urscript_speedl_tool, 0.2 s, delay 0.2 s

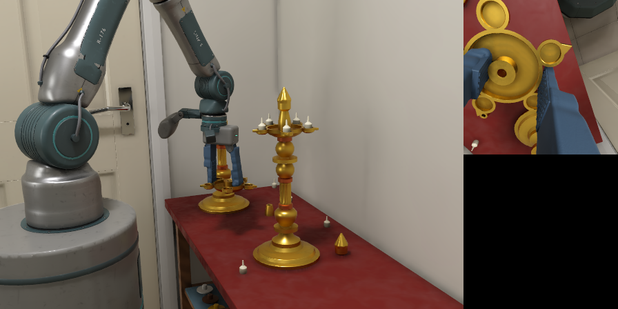R -58 379 1353, -4 100 -2, -92 -3 39, 55. Base. Camera 520, -1 22 97, 100 3 0

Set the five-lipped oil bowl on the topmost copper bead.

speedl(in_tool([-0.047, 0.020, -0.262, 0.03, 0.03, -0.64]), a=5)
rq_move(140)
set_base([0.000, 0.000, 0.00])
